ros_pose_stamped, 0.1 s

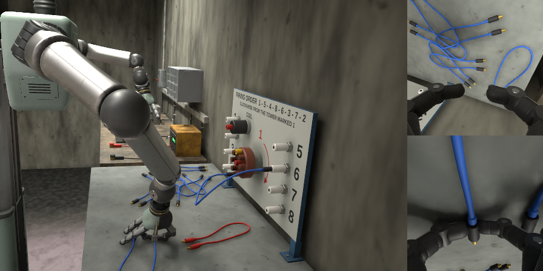R 376 -197 2, -3 41 -91, -99 13 9, 8, tips 0 -16 127, 23 98 133, 0 10 130, -23 91 139. L 442 428 256, 20 -34 -92, 1 94 -35, 24, tips 0 22 129, 23 -103 129, 0 -20 130, -23 -103 129. Base. Camera 224 -1206 602, 28 93 -23, 96 -27 6
right_pose: {position: {x: 0.3763, y: -0.1970, z: 0.0020}, orientation: {x: -0.639, y: 0.741, z: 0.167, w: 0.125}}
right_gripper: {position: 0.0077}
right_thumb: {thumb_x: 0.0000, thumb_y: -0.0159, thumb_z: 0.1273}
right_index: {index_x: 0.0230, index_y: 0.0985, index_z: 0.1329}
right_middle: {middle_x: 0.0000, middle_y: 0.0096, middle_z: 0.1296}
right_ring: {ring_x: -0.0230, ring_y: 0.0906, ring_z: 0.1389}
left_pose: {position: {x: 0.4421, y: 0.4278, z: 0.2555}, orientation: {x: -0.011, y: 0.979, z: -0.175, w: 0.100}}
left_gripper: {position: 0.0240}
left_thumb: {thumb_x: 0.0000, thumb_y: 0.0221, thumb_z: 0.1287}
left_index: {index_x: 0.0230, index_y: -0.1029, index_z: 0.1288}
left_middle: {middle_x: 0.0000, middle_y: -0.0196, middle_z: 0.1302}
left_ring: {ring_x: -0.0230, ring_y: -0.1029, ring_z: 0.1288}
base: {forward: 0.0000, left: 0.0000, turn_left: 0.000}

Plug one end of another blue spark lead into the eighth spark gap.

right_pose: {position: {x: 0.3769, y: -0.1993, z: 0.0179}, orientation: {x: -0.639, y: 0.741, z: 0.166, w: 0.127}}
right_gripper: {position: 0.0000}
right_thumb: {thumb_x: 0.0000, thumb_y: 0.0017, thumb_z: 0.1170}
right_index: {index_x: 0.0230, index_y: 0.0927, index_z: 0.1374}
right_middle: {middle_x: 0.0000, middle_y: -0.0169, middle_z: 0.1100}
right_ring: {ring_x: -0.0230, ring_y: 0.0873, ring_z: 0.1406}
left_pose: {position: {x: 0.4424, y: 0.4277, z: 0.2555}, orientation: {x: -0.011, y: 0.979, z: -0.175, w: 0.100}}
left_gripper: {position: 0.0239}
left_thumb: {thumb_x: 0.0000, thumb_y: 0.0218, thumb_z: 0.1286}
left_index: {index_x: 0.0230, index_y: -0.1030, index_z: 0.1287}
left_middle: {middle_x: 0.0000, middle_y: -0.0194, middle_z: 0.1305}
left_ring: {ring_x: -0.0230, ring_y: -0.1029, ring_z: 0.1287}
base: {forward: 0.0001, left: 0.0000, turn_left: 0.000}
